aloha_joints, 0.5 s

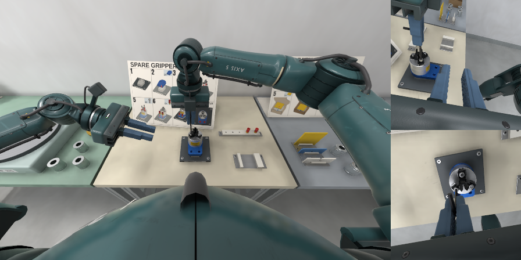R joints 92 12 -86 89 -88 95 -105, 441 17 1026, 0 0 -100, 4 -100 0, 4. L joints 52 75 -59 124 -42 50 -68, 350 131 1062, -2 -92 -39, -100 2 0, 20. Torso joints 419. Base. Head 0 48. Camera 108 0 1345, 67 0 -74, 0 -100 0
[0.913, 1.314, -1.022, 2.163, -0.731, 0.870, -1.183, 0.18, 1.609, 0.201, -1.494, 1.550, -1.532, 1.652, -1.831, 0.04, 0.419, 0.000, 0.000, 0.000, 0.002, 0.838]

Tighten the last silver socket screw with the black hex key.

[0.907, 1.314, -1.024, 2.162, -0.732, 0.867, -1.191, 0.18, 1.623, 0.209, -1.518, 1.560, -1.516, 1.633, -0.688, 0.00, 0.422, 0.000, 0.000, 0.000, 0.003, 0.838]
